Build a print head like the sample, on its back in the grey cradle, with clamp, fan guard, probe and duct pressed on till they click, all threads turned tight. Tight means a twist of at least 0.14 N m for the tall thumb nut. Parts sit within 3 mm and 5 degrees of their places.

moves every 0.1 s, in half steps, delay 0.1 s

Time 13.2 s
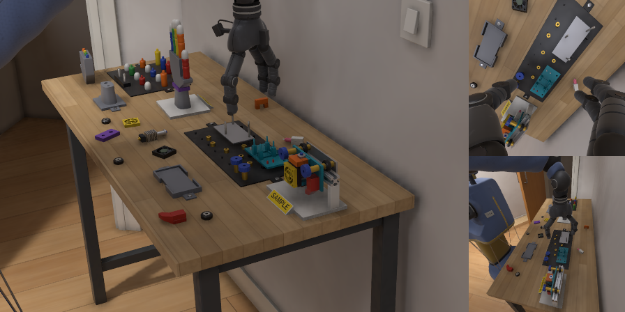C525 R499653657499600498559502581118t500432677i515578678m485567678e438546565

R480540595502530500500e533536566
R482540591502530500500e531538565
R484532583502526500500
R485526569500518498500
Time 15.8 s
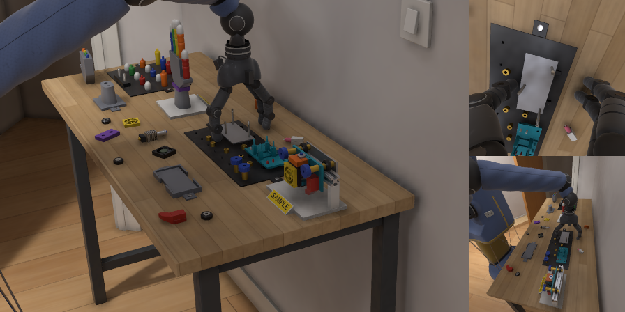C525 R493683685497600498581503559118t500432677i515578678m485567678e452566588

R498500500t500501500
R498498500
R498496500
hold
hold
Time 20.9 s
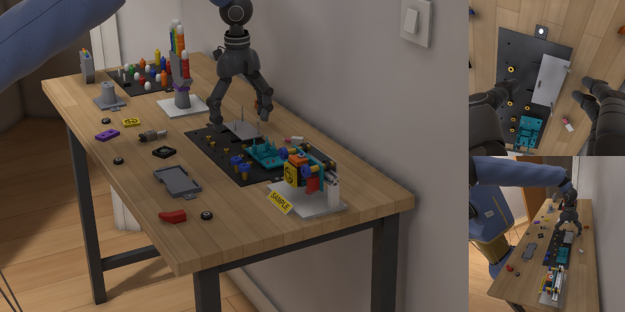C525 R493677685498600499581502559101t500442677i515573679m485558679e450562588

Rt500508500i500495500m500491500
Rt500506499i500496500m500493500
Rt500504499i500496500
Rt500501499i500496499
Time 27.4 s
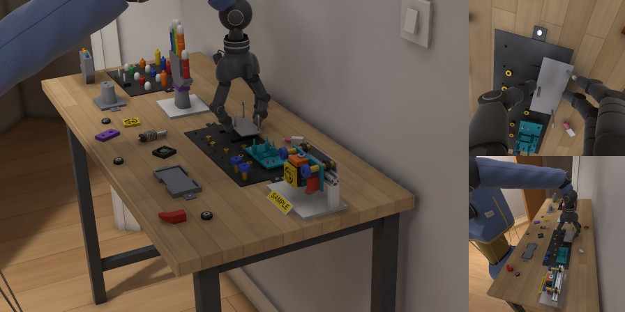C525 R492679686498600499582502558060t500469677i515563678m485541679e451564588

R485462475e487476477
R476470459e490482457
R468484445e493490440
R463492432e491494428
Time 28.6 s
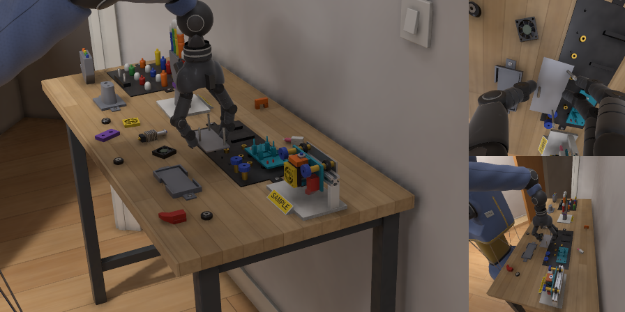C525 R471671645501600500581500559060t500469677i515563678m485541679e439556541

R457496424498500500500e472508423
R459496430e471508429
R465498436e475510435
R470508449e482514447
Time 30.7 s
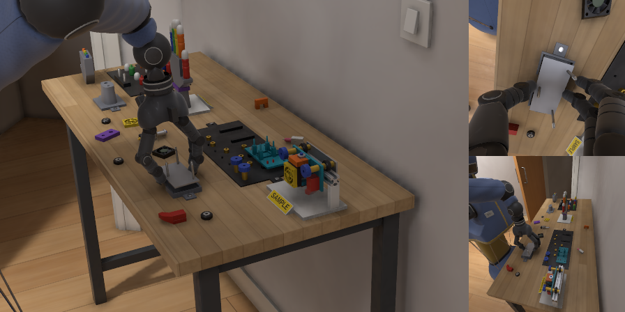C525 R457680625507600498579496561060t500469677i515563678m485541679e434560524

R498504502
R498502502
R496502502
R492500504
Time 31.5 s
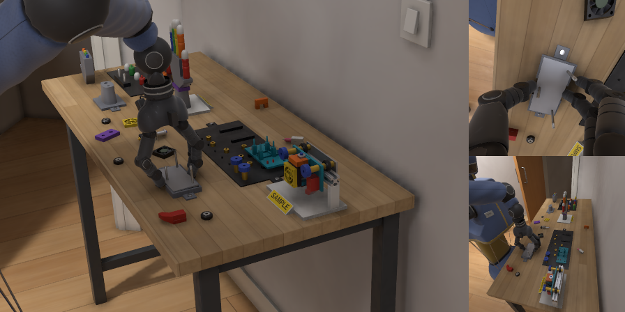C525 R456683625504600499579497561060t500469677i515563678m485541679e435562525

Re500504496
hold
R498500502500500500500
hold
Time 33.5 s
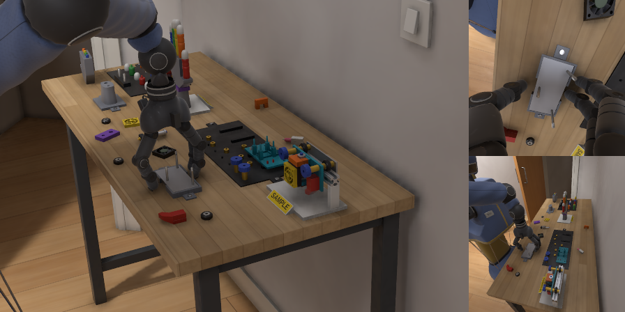C525 R456683625502600499579499561078t500453676i515563678m485544679e435562524

R498452500m500503500
R498446500m500506499e478476493
R498462502
hold
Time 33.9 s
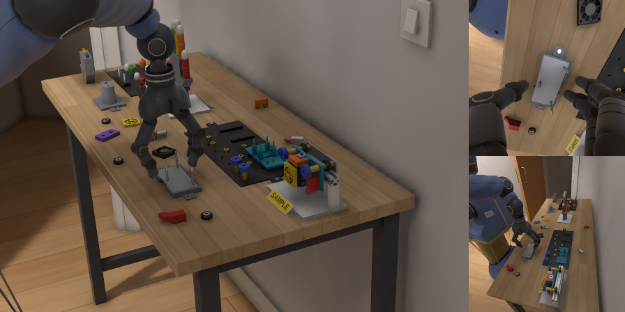C525 R456674625502600500579499561077t500454676i515563678m485545679e432558523

Rm500502500
hold
R498496502t500502494i500496500m500496496
R498486504t500507489i500488500m500488485
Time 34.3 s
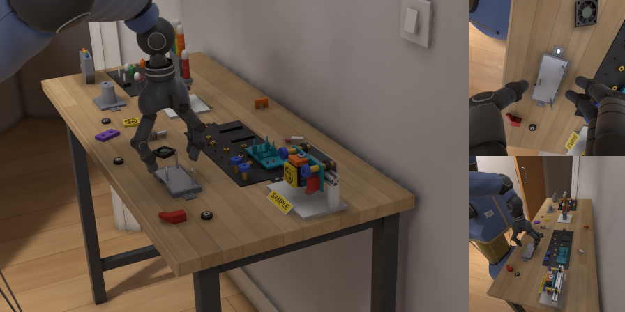C525 R456673625502600499579499561078t500455676i515563678m485548678e431557523

R500476506t500510484i500488500m500487483
R505474512500498500500t500510488i500488499m500489488
R513476519500496500500i500488492m500490495
R521482529500492500500i500488488m500490499
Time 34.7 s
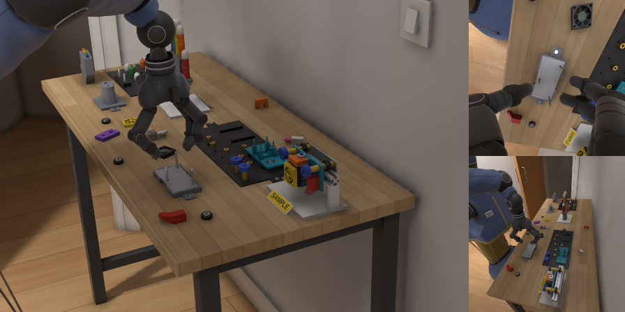C525 R457669627502600500578499562051t500467660i515548677m485532661e431555525

R526488537500488500500i500487485m500487500
R530494545498486500500t500501501i500489490m500495500e518492547
R534496548498484500500t500502500i500490494m500494499e520492553
R536496550500482500500t500504500i500491498e520498551
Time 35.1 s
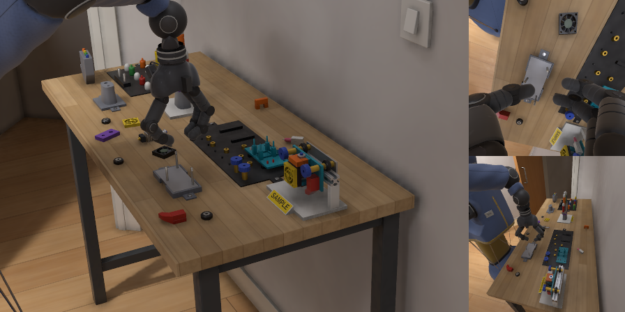C525 R464667636501600499572500569035t500469659i515531661m485521660e434553535

R538498552502484500500t500504500i500487499m500497500e520500549
R538498552500484500500t500506501i500495500
R536498552500482500500t500505500i500495500
R536502552500482498500t500504500i500497500
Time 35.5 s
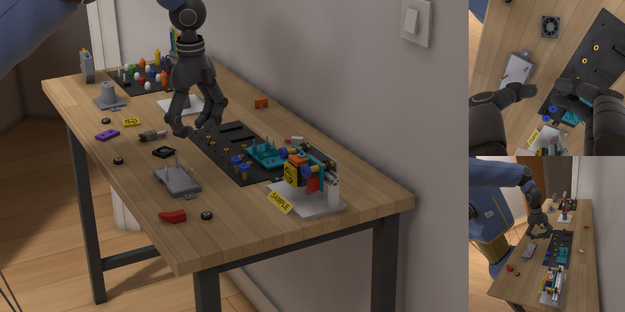C525 R471667645500600499564501577023t500473659i515521660m485518660e437552544

R536506548502484498500t500504500
R532516544502486500500t500504500i500498500
R526528537500488500500t500501499i500499499m500498499e520514543
R519532529500492498500t500504497i500495498m500495498
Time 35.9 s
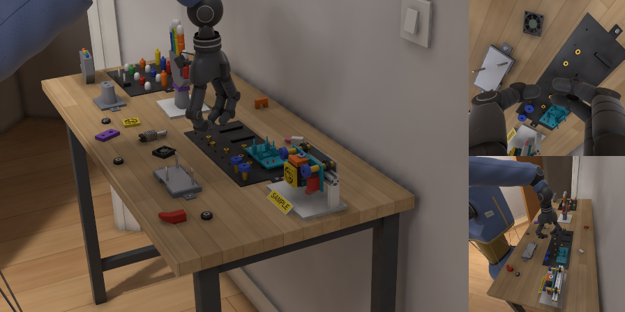C525 R479669655499600500554501584016t500479659i515518660m485518660e442554556

R511532521500496498500t500502499i500499499m500499499
R506532510t500505499i500496499m500497499
R502528506t500500502i500502501m500503501
R500520504
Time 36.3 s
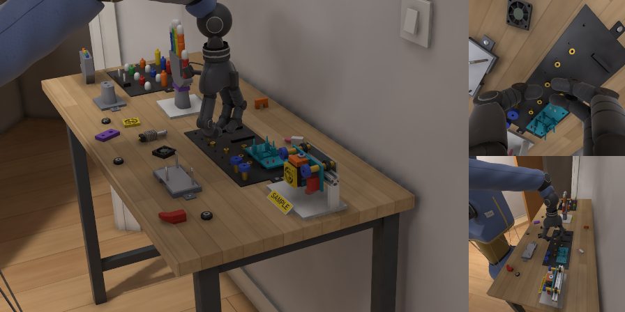C525 R483677660500600499550501586010t500482657i515515659m485515659e445557561

R498512502
R498506502
R498502502
hold
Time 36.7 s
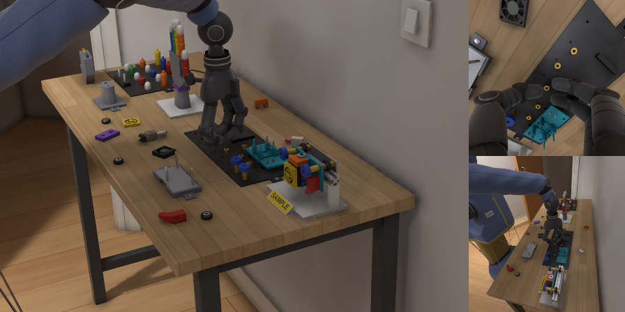C525 R483681660500600500550500586013t500481659i515517660m485517660e447560562

hold
hold
R498516500
R500532500e512518503
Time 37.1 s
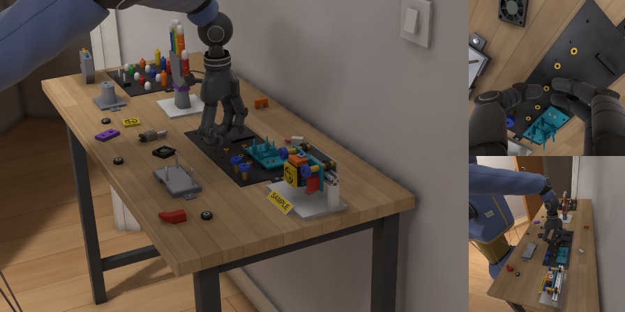C525 R483682660500600500550500586013t500481659i515517660m485518660e448561562

R500532500
R498522502
R498512502
R498504502
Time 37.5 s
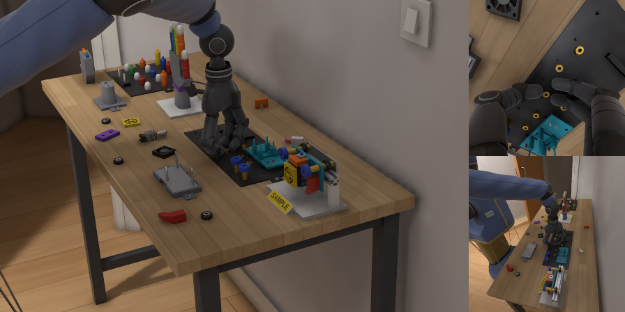C525 R483687660500600500551500586013t500482658i515517659m485517659e449563562

hold
Rt500499501i500501501m500500501
hold
R498504500
hold
R498500500
R498496500i500501502
Rt500499502
Rm500501501
Rt500499501i500501501
Rm500500499
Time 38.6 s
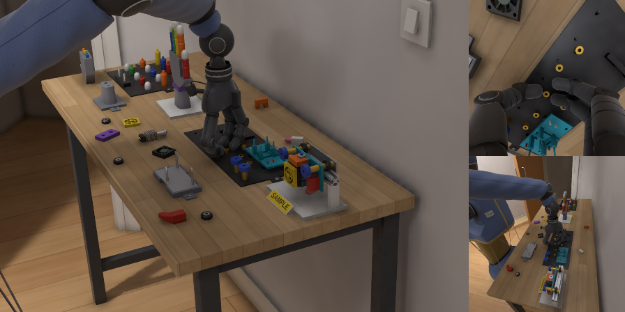C525 R483687660500600500550500586014t500481659i515517661m485518661e449563562

Rt500504500i500496500m500495499
Rt500505500i500494500
Rt500505499m500495500
R496498502t500504499i500494499m500495500
Rt500499500i500494500m500501500
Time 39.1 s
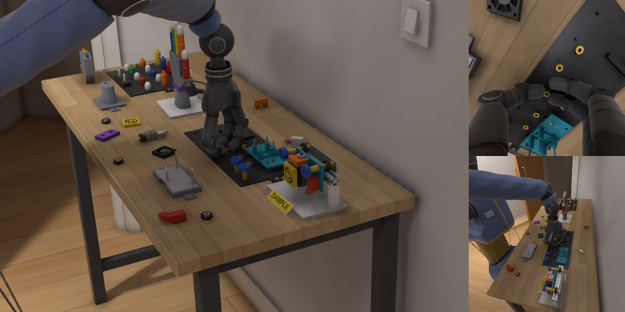C525 R483687660500600500551500586003t500486659i515511660m485513660e449563562

R498498502t500499499i500500499m500500499
Rt500501499i500501499m500499499
hold
Ri500499500m500498500
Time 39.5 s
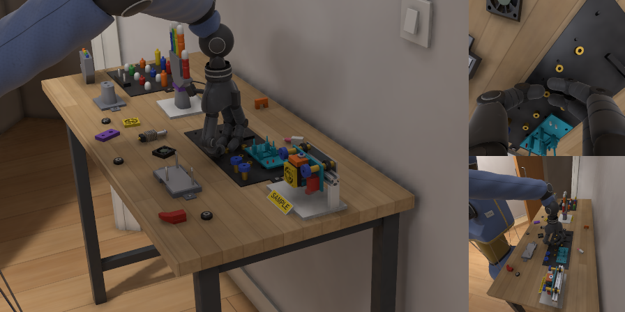C525 R483687660500600500551500586003t500485658i515510659m485513660e449563562

Ri500499500
hold
Rm500498499
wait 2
R498496502
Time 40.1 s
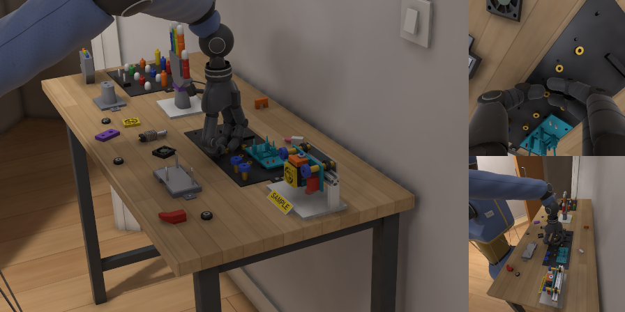C525 R483687660500600500550500586002t500486658i515509659m485513660e449563562

R498494502
R498492502
R498492500
R498492500
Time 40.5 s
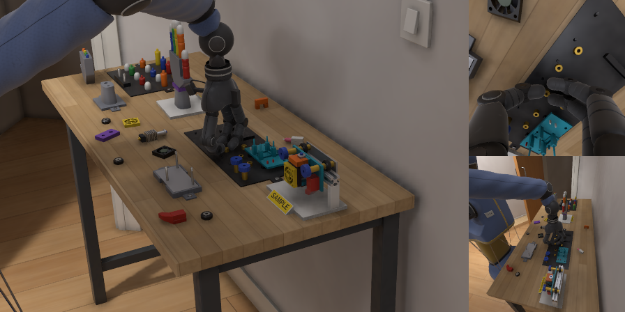C525 R483686660500600500550500586002t500486658i515509659m485513660e449562562

R498492502
R498494502
hold
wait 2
R498482500
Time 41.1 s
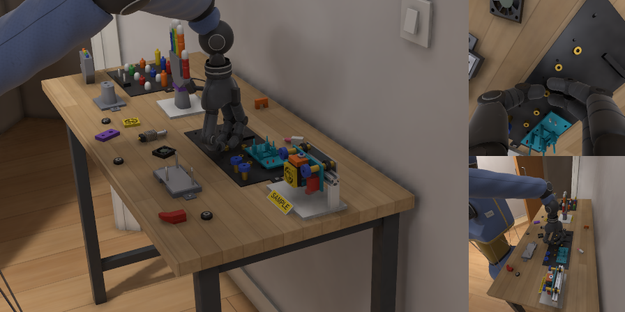C525 R483685660500600500550500586002t500486658i515509659m485513660e449562562

R496462498
R492446490e481472483
R487438475e473468471
R476444451e468474445
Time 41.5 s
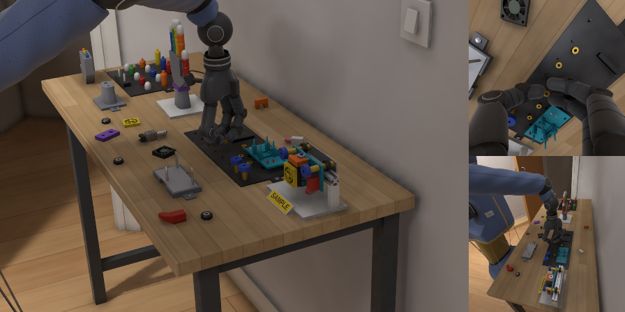C525 R482677658500600500551500586002t500486658i515509659m485513660e444556558

R467458426e467484422
R462476410e468492410
R460490406e468500406
R460498406e468508408
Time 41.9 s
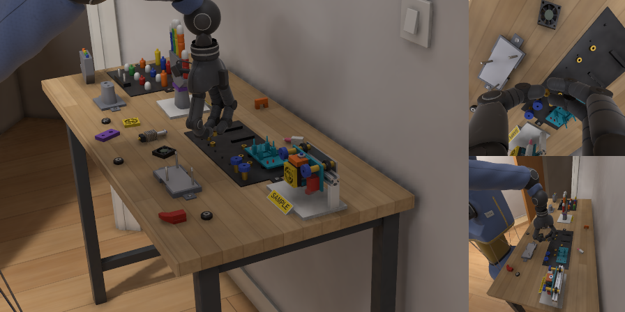C525 R477670644501600500551500586002t500486658i515509659m485513660e438554544

R462498410e466510410
R466498420e470512423
R471500435e475512437
R480510457e486514459
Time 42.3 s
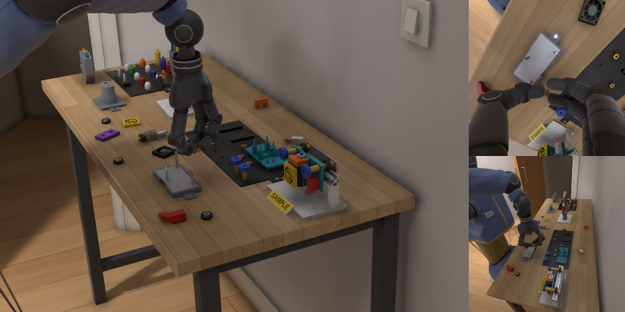C525 R469670624501600500550499586002t500486658i515509659m485513660e431555525

R489516477e497514478
R494512492
hold
R498498502
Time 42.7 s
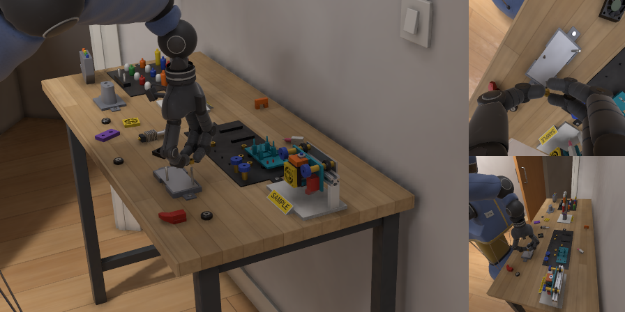C525 R466673617500600500551500586002t500486658i515509659m485513660e429557519

hold
hold
R498500500
R496504500
R496504500
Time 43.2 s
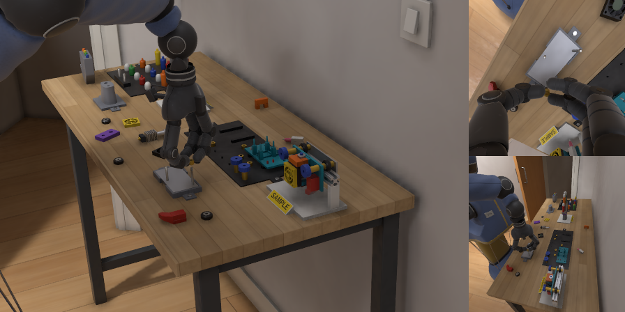C525 R466673617500600500551500586002t500486658i515509659m485513660e429558519

R498504502
R498504502
R498504502
R498504502
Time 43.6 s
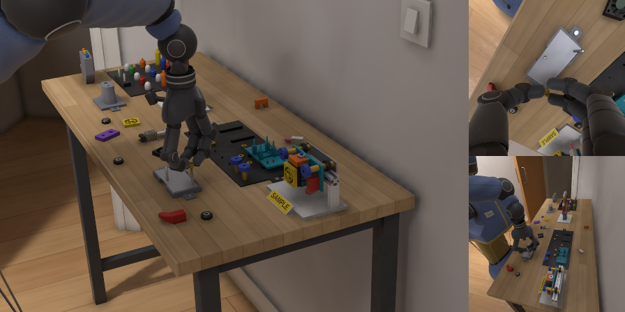C525 R466675617500600500551500586002t500486658i515509659m485513660e429558519

R498508502
R498512500
R498516500
R498516502
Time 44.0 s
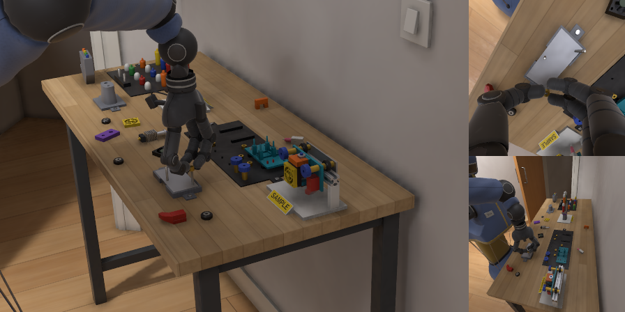C525 R466677617500600500550500586002t500486658i515509659m485513660e430559519

R498516502m500497499
R498516502
R498518502e508510498
R498518502e508510498
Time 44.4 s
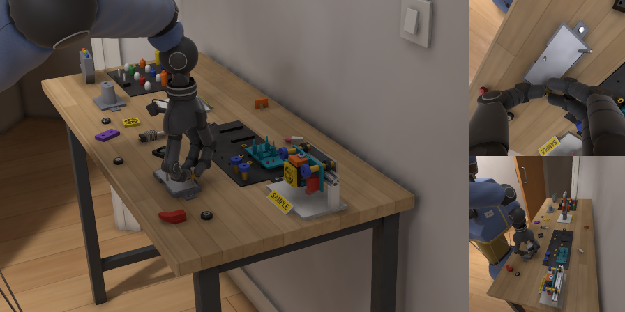C525 R466682617500600499550500586002t500486658i515509659m485512660e433562519

R498516502e508512498
R498510500e504510496
hold
hold
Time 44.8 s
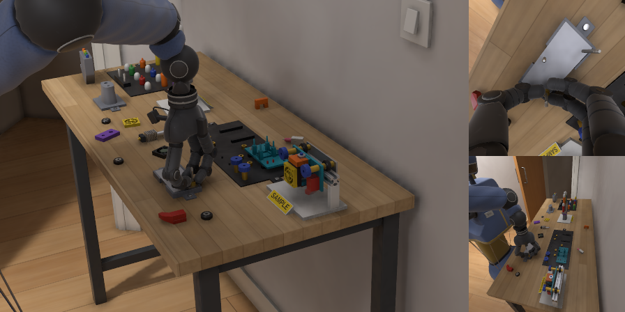C525 R466685617500600500550500586002t500486658i515509659m485512660e433563519

hold
Rt500501500m500498499
Rm500499500
Rt500499500i500501500m500501500
Rt500497500i500503500m500502500
Rt500496500i500504500m500504500
Rt500496500i500504500m500504500
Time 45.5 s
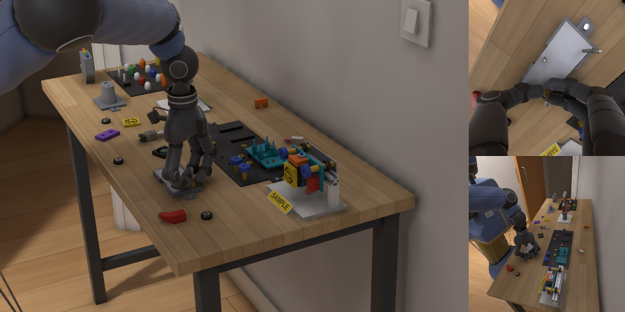C525 R466685617500600500550500586006t500484659i515511659m485514660e433563519

Rt500498500i500503500
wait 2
Ri500503500
R498494502i500503501
R498478502
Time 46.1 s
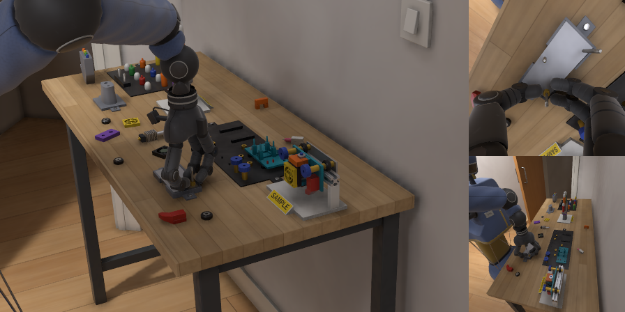C525 R466685617500600500550500586012t500481658i515516659m485517660e433563519

R498458504
R502444508
R509444520500504500500e489474514
R526466549500514500500e512480547
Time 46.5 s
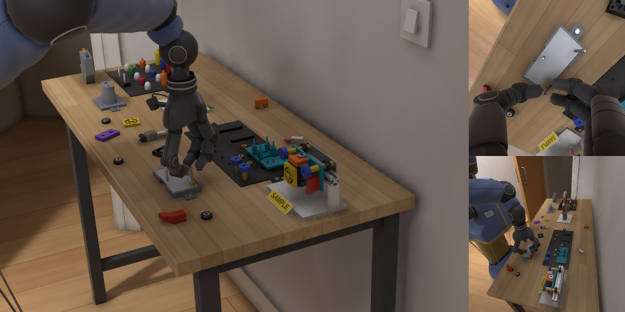C525 R467675619500600500552500586013t500481658i515517660m485517660e430558520

R541492576500522500500e537494574
R550506588500526500500e548506586
R550506590500530500500e546510586
R548506588500530498500e542512586
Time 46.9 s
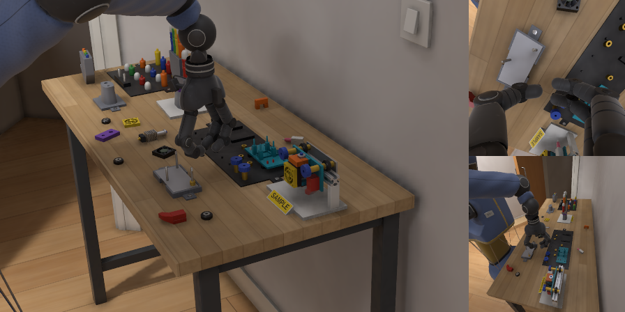C525 R476674634499600499565501576013t500481658i515517660m485517660e437557534

R548504588500530498500e540514586
R548504588502530498500e536518584
R546506584502528498500e532520580
R541506574500524498500
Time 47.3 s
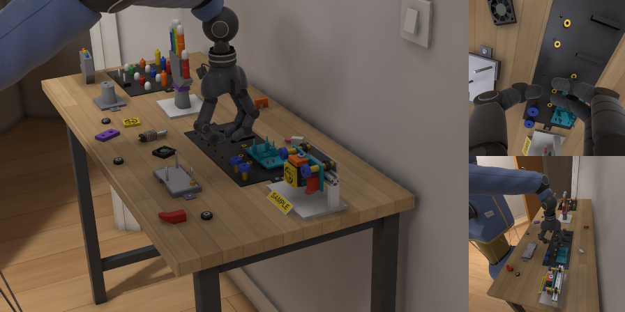C525 R487676653499600499580501560013t500481658i515517660m485517660e445559554

R533508562500518498500
R520514539502510498500
R509518520502504498500
R504512508
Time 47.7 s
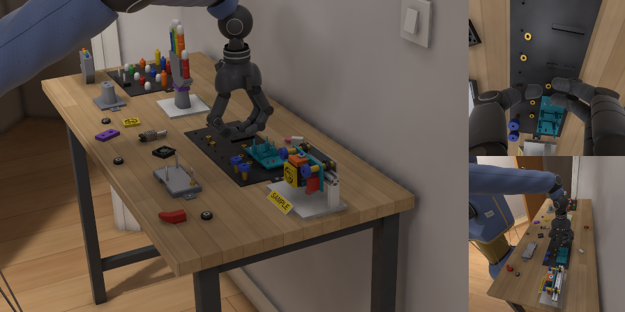C525 R494679665499600499587501550013t500481658i515517660m485517660e450563567

R500506502500500498500
hold
hold
R498496502
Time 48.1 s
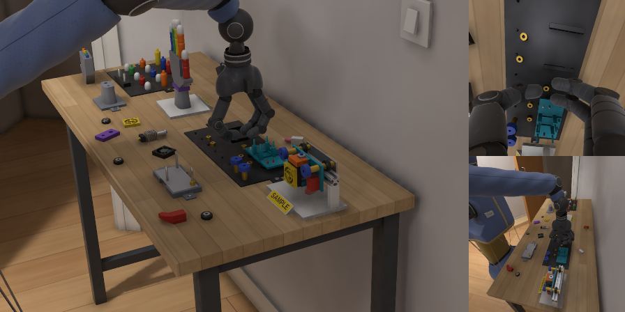C525 R494681665500600500587500550013t500481658i515517660m485517660e451564568

hold
R498500502
R498512500
R498524498e508514500
R500526500
